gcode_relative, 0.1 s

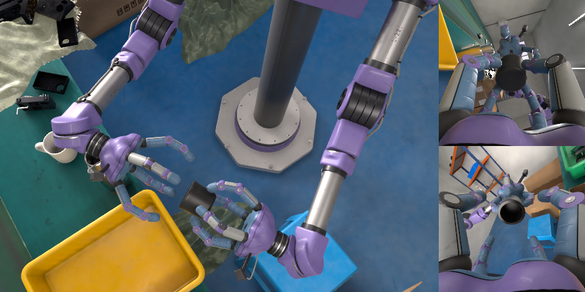R 687 -135 325, 13 98 -17, 0 -18 -98, 144, tips 0 -81 179, 82 0 179, 0 82 179, -81 0 179. L 701 -43 311, -12 -98 18, 54 8 83, 65, tips 0 41 177, 44 0 178, 0 -43 178, -42 0 178. Camera 879 55 1289, -32 -11 -94, -34 94 0

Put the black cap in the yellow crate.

T1 G91 G1 X0.7 Y4.0 Z-0.5 A-0.1 B0.2 C0.0 S126.6
T1 M100 (thumb) 0.0 6.0 0.0
T1 M100 (index) -6.5 0.0 0.0
T1 M100 (middle) 0.0 -6.0 0.0
T1 M100 (ring) 6.0 0.0 0.0
T2 G91 G1 X0.0 Y0.0 Z0.0 A0.0 B0.0 C0.0 S49.4
